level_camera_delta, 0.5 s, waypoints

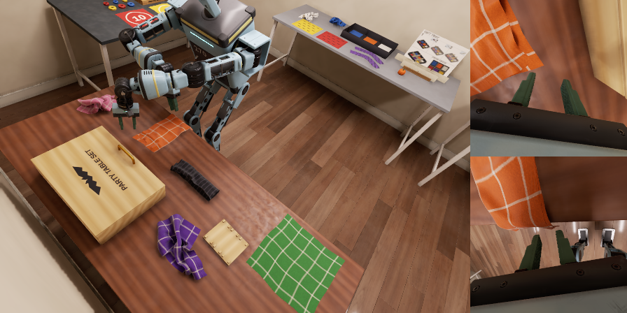R -161 978 1099, 28 90 -34, -72 43 54, 26. L -348 941 882, 0 99 -12, -96 -3 -27, 44. Base. Camera 1005, 15 76 63, 98 -19 0

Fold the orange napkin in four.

R485471524503485529500 L500500500 B500500500
